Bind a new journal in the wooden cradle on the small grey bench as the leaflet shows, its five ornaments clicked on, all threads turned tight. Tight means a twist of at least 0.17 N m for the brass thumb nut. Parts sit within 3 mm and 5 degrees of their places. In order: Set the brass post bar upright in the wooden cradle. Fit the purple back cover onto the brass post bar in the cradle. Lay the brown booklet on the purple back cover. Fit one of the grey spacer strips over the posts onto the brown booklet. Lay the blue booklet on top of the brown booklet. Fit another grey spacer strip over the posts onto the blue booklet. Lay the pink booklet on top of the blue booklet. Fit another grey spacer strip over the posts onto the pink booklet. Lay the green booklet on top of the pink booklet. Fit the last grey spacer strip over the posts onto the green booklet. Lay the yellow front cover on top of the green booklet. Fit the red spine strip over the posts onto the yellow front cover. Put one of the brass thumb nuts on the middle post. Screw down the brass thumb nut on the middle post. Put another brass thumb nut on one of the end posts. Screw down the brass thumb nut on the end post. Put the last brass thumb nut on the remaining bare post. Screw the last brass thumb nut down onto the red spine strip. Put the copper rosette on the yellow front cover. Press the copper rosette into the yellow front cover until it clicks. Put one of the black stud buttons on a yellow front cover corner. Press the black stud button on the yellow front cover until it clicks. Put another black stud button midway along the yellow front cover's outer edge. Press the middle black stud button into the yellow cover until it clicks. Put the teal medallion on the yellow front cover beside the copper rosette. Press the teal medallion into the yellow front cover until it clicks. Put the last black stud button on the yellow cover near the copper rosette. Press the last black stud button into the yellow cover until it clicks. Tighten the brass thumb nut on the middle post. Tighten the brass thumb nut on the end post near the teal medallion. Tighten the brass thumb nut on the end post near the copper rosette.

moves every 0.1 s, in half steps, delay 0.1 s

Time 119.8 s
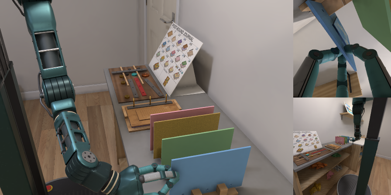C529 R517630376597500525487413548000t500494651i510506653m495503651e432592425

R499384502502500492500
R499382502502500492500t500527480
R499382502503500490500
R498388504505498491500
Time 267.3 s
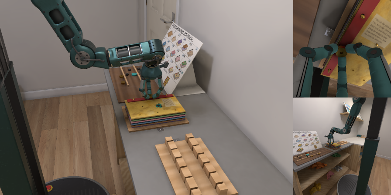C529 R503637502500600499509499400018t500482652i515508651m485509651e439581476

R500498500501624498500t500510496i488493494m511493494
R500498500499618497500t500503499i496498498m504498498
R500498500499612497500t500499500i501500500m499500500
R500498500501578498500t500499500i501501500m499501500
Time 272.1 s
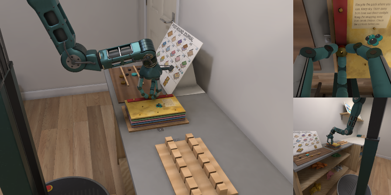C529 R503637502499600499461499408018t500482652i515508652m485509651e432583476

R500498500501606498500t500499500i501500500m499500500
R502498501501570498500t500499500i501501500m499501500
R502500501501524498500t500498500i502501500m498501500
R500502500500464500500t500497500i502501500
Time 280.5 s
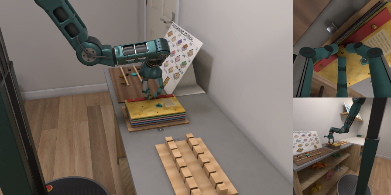C529 R503637502500600499537499407018t500483651i516509652m485509651e444579477

R501498498501624498500
R501500498501624498500t500509496i486492492m513493493
R501500498500624500500
R499500497499620497500t500504498i494496497m506497497
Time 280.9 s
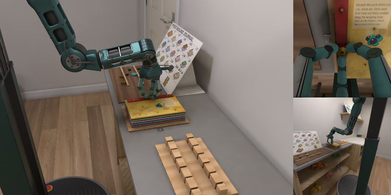C529 R503637502499600499461499408019t500482652i515509652m485509652e433583476

R499500497499614497500t500499500i501500500m499500500
R499498497501590498500i501501500
R501500498501548498500t500499500i502501500m498501500
Rt500499500i502501500
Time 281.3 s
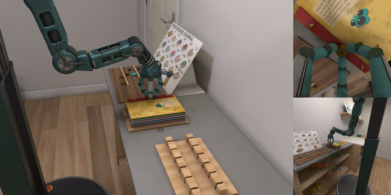C529 R503637502500600500410500456022t500480652i517510652m483510652e424585476

Rt500497500i504502500m497502500
Rt500495500i505503500m495503500
hold
hold
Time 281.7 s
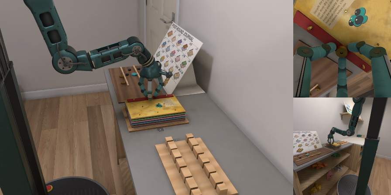C529 R503637502500600500409500458031t500476652i521512652m480512652e424585476

R498500499499456502500
R500500500499412502500
R502500501500386500500
R502500501500378500500t500501500i499500500m501499500
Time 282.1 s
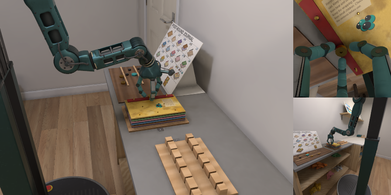C529 R503637502500600499433499426035t500475652i522513652m478513652e426585476

R502498501502376501500t500504500i496498500m504498500
R502498501501376503500
R502500501499376502500t500504500i496498500m504498500
R502500501500380500500t500504500i496498500m504498500
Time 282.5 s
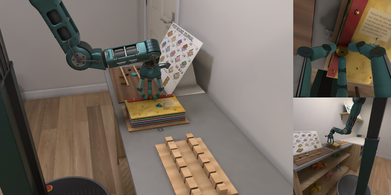C529 R503637502500600499515499401028t500478652i519511652m481511652e438581476

R499498502502416501500t500504500i496498500m504498500
R500498500501466503500t500502499i497499499m503498499
R500500500499532502500t500506497i491495495m509495495
R501500498498586499500t500511494i484491491m516491491
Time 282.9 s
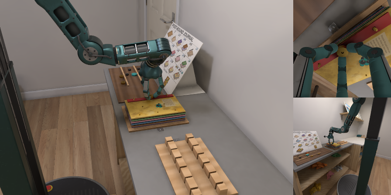C529 R503637502500600499557500418021t500481652i517510652m484510652e448577478

R499500497499616497500i486492492
R499498497501624498500t500512495i485491492m516491491
R499498497501626498500t500512494i485491491m516491490
R497498496501626498500t500510495i487492492m514492492
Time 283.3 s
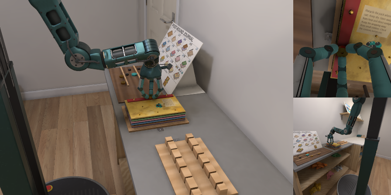C529 R503637502500600499481499402018t500482651i515509651m485509651e437582476

R496498498501622498500t500504498i495497497m506496497
R496498498499614497500t500499500i501500500m499500500
R498498499499586497500t500499500i501501500
R500498500500544496500t500499500i502501500m498501500
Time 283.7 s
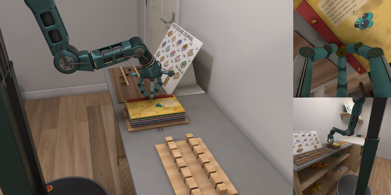C529 R503637502499600499415499447021t500480652i516509651m484509652e426585476

R503500499499490497500t500498500i502501500m498501500
R501500498500436500500t500497500i503502500m497502500
R501500498499400502500
R502500501500382500500t500498500i503502500m497502500
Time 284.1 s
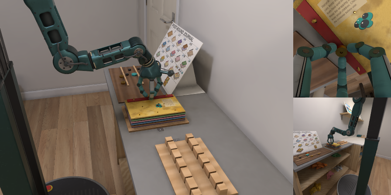C529 R503637502500600499426499433027t500478652i518511651m481511652e425585476

R502500501500376500500t500503501i498499501m503498501
R502500501502376501500i498499501m503498501
R502498501501376503500t500504501
R502500501499376502500t500504500i496498500m503498500
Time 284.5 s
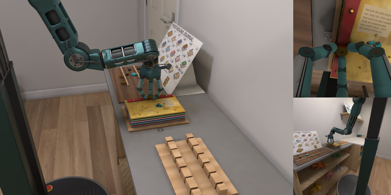C529 R503637502500600499504499400025t500479653i518510652m482510653e436582476

R501500503500394500500t500505498i495497498m506497497
R499498502502440501500t500510495i488493494m513493493
R500498500499500502500t500512494i485492492m516491491
R500500500500562500500t500508496i489494494m512493494
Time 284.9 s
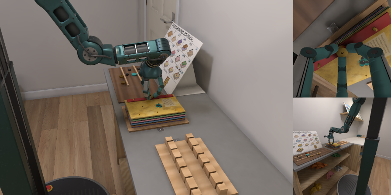C529 R503637502500600500559500419019t500483652i516509652m484509652e448577478

R500498500500604500500m512493494
R498498499501622498500
R500498500501624498500t500510495i488493493m514492492
R500498500499624497500t500513494i486492492m515491491
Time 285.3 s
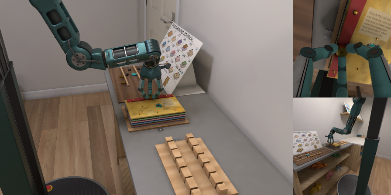C529 R503637502500600499480499402019t500481652i515509651m485509652e434583476

R500498500499622497500t500508497i492495496m509495496
R501498498501616498500t500501500i499499500m501499500
R503498499501604498500t500499500i501501500m499501500
R503500499501566498500t500499499i502501500
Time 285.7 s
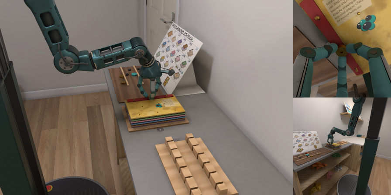C529 R503637502500600499420499440021t500480653i515509652m484509652e426585476

R500500500501518498500t500499499i502501500m499501499
R498502499500460500500t500497500i502501500m499501499
R500502500499416502500t500495500i504502500m495503499
R500500500499390502500i504502500m495503500
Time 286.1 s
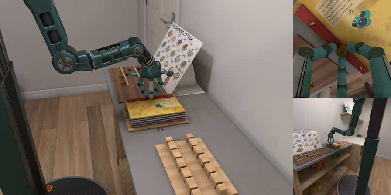C529 R503637502500600499420500440025t500478652i518510652m482510652e424585476

R502500501500380500500t500501500i500500501m500500501
R502500501500376500500t500504500i498499501
R502500501500374500500
R501498503501374503500t500504500i496498500m504498500
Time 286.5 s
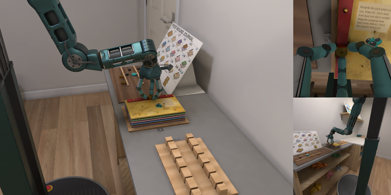C529 R503637502501600499492499400027t500478652i519511652m481511652e434583476

R500498500501378503500t500504500m504498500
R499498502501416503500t500502499i496498498m504498498
R500500500499468502500t500507497i490494495m510494495
R500500500498534499500t500512494i484491491m515491491
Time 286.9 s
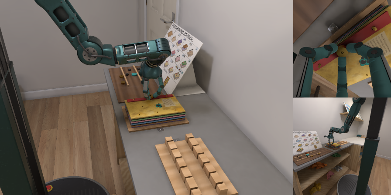C529 R503637502500600500559500419021t500481652i516509652m484509652e448577478

R501500498498586499500t500511495m514492492
R499498497501616498500i487492492
R497498496501624498500t500511495i485492492m516491491
R496500498501626498500t500512494i485491491m517490490
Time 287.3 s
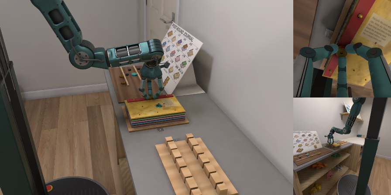C529 R503637502500600499503499400018t500482651i514508651m485509651e440580476

R500500500501626498500t500511495i487493493m513492493
R500500500501622498500t500505498i495497498m505497498
R500500500499614497500t500501500i501500500m499500500
R502498501499586497500t500500499i502501500m499501500
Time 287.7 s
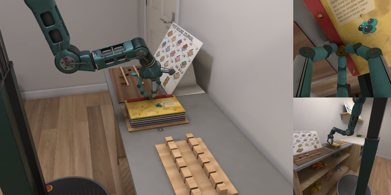C529 R503637502499600499425499433019t500480652i514508651m485509651e427584476

R502500501501544498500t500499500i502501500m499501500
R500500500t500498499i502501499m499501499
Rt500496500i503502500m497502499
Rt500497500
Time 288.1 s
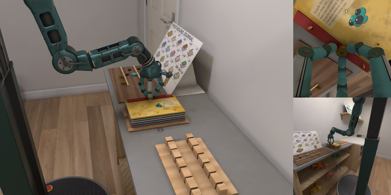C529 R503637502500600500409500458024t500478652i517510651m482510651e424585476

Ri503502500
Rt500499500i503502501m498501501
R500500500500476500500t500499500m498501501
R500500500500436500500t500498500i502501501
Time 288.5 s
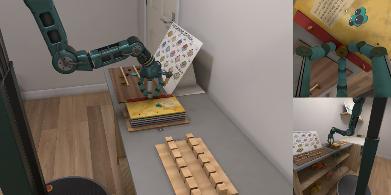C529 R503637502500600499412500452032t500476652i521512652m479512652e424585476

R500500500500404500500t500503501i498499501m501499501
R502500501502386501500t500509501i493496501m507496501
R501500503502392501500t500501500i498499500m502499500
R502500501502434501500t500510495i485491493m514492493
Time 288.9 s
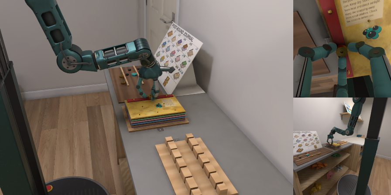C529 R503637502500600500459500409024t500480653i518510653m482511653e429584476

R500500500t500520489i474485482m526485483
R500498500500498500500t500529483i465480472m534480473
R500498500500516500500t500524486i470482477m530483478
R498498499498560499500i469482477m530483478
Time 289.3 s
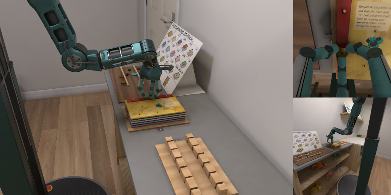C529 R503637502500600500475500403017t500483651i515508651m485509650e434583476

R498498499498598499500t500524486i469482476m531482477
R496498498500614500500t500526484i467481473m534480472
R498498499501608498500m535480471
R499498502501572498500
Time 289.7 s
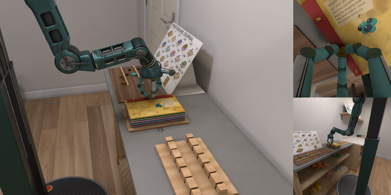C529 R503637502499600500421499438016t500484650i513508651m484509651e427585476

R499496502501530498500m535480472
hold
hold
Rt500515493i480489488m521488487
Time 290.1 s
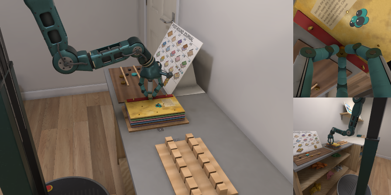C529 R503637502499600500410500456016t500484650i513508651m484509651e424585476

Rt500501499i498499499m503499499
Rt500499500i501500500m499500500
Rt500499500i501501500
Rt500499499i501501499m499500499
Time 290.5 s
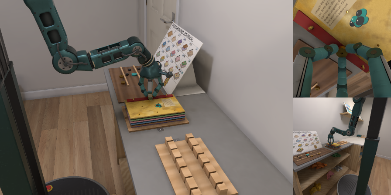C529 R503637502500600500410500457021t500482651i515509652m482510652e424585476

Rt500498499i501501499m499501499
Rt500496500i502501499m498501500
Rt500498500m498501500
hold
Rt500498501i503502501
